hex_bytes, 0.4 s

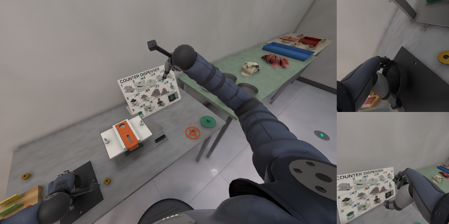R -13 282 532, -36 87 35, 22 -29 93, 43, tips 15 7 124, 15 87 125, 6 44 74, -10 40 66, -22 39 59. L -429 617 108, -32 94 -11, 49 7 -87, 96, tips 15 32 111, 21 -113 120, 4 -107 124, -13 -106 122, -28 -102 103. Base. Head -21 47. Camera 662, 0 73 68, 100 0 0

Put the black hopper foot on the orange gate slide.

8008008008008008008DA8008008008008008008008008008008008008008008007E47F07A880C80281B3BE80E6348B28019398498098BD80F8008008008037F97F2800800800800800
